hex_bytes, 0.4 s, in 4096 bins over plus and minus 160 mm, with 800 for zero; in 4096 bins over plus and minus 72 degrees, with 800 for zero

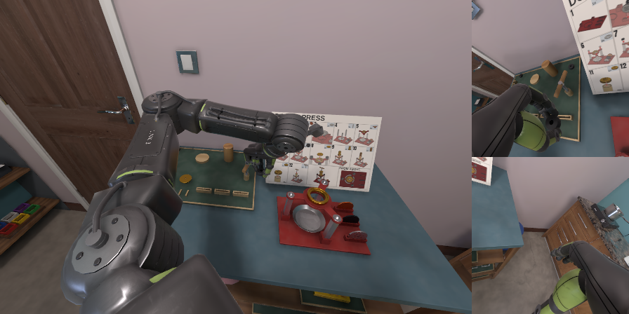R 497 322 -61, 0 100 0, 78 0 63, 96, tips 15 -12 123, 21 106 124, 4 106 125, -13 107 122, -28 104 102. L 81 386 421, 0 100 0, 42 0 -91, 18, tips 15 -29 124, 24 -62 125, 6 -63 125, -10 -42 56, -22 -42 51. Base. Head 51 38. Camera 573, 0 62 79, 100 0 0

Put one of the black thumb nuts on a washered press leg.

7F2800804800800800000800800800800800800800800800800800800800800800A3CB7A7D480B805592F6A800800800800800800800800800800800800800800800800800800800800
